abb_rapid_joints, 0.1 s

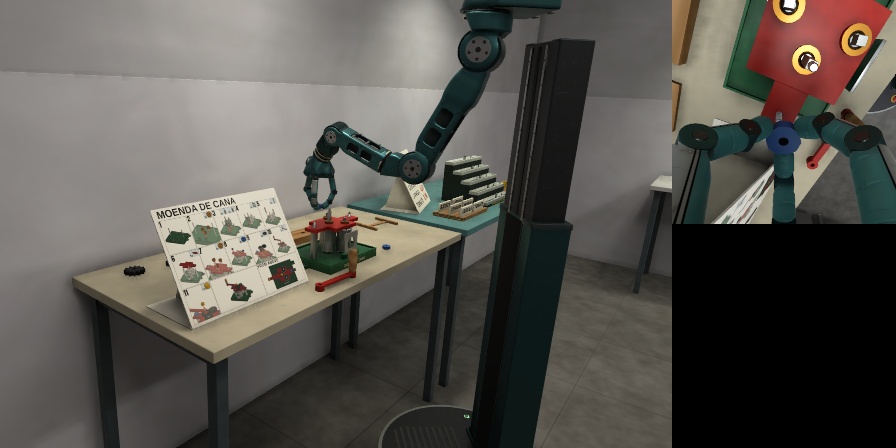R joints 28 19 95 -13 -75 -162, 478 -237 201, -1 0 -100, -69 73 0, 22, tips 0 -19 151, 16 9 151, -18 10 151. Torso joints 838. Base. Camera 508 1330 576, -5 -96 -27, -100 4 4
MoveAbsJ [27.8,18.7,94.5,-12.6,-75.4,-162.4], vmax, fine, tool0;
g_MoveTo 22.3;
Set_thumb [0.0,-19.4,151.1];
Set_index [16.2,9.3,151.4];
Set_middle [-17.6,10.1,151.1];
Set_torso [838.4];
Set_base [0.0,0.0,0.0];

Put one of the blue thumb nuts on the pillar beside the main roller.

MoveAbsJ [26.3,18.2,92.2,-12.3,-72.6,-161.7], vmax, fine, tool0;
g_MoveTo 7.3;
Set_thumb [-0.5,5.6,136.7];
Set_index [-11.3,-8.2,131.9];
Set_middle [11.4,-11.4,128.1];
